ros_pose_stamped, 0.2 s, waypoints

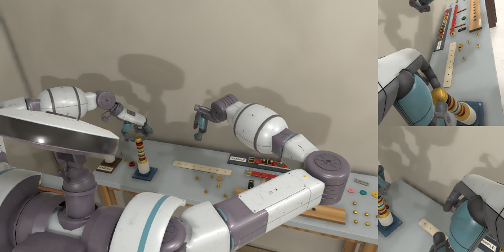R 759 -66 1095, -13 41 -90, 94 33 1, 29, tips 24 24 133, 25 93 135, 9 54 93. L 747 206 1025, 0 1 -100, -46 89 1, 15, tips 25 -33 133, 26 -82 135, 9 -55 79. Camera -344 -437 1934, 78 28 -57, 29 -95 -7
right_pose: {position: {x: 0.7593, y: -0.0661, z: 1.0953}, orientation: {x: -0.564, y: -0.796, z: -0.131, w: 0.176}}
right_gripper: {position: 0.0291}
right_thumb: {thumb_x: 0.0241, thumb_y: 0.0239, thumb_z: 0.1333}
right_index: {index_x: 0.0247, index_y: 0.0927, index_z: 0.1348}
right_middle: {middle_x: 0.0087, middle_y: 0.0541, middle_z: 0.0925}
left_pose: {position: {x: 0.7472, y: 0.2061, z: 1.0247}, orientation: {x: 0.236, y: -0.972, z: -0.004, w: 0.001}}
left_gripper: {position: 0.0155}
left_thumb: {thumb_x: 0.0250, thumb_y: -0.0327, thumb_z: 0.1332}
left_index: {index_x: 0.0257, index_y: -0.0819, index_z: 0.1351}
left_middle: {middle_x: 0.0090, middle_y: -0.0553, middle_z: 0.0791}

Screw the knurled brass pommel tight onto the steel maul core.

right_pose: {position: {x: 0.7596, y: -0.0669, z: 1.0948}, orientation: {x: -0.562, y: -0.797, z: -0.135, w: 0.178}}
right_thumb: {thumb_x: 0.0242, thumb_y: 0.0237, thumb_z: 0.1336}
right_middle: {middle_x: 0.0087, middle_y: 0.0542, middle_z: 0.0924}
left_pose: {position: {x: 0.7478, y: 0.2031, z: 1.0236}, orientation: {x: -0.105, y: -0.994, z: -0.005, w: 0.004}}
left_gripper: {position: 0.0005}
left_thumb: {thumb_x: 0.0243, thumb_y: -0.0393, thumb_z: 0.1303}
left_index: {index_x: 0.0268, index_y: -0.0727, index_z: 0.1314}
left_middle: {middle_x: 0.0090, middle_y: -0.0543, middle_z: 0.0796}
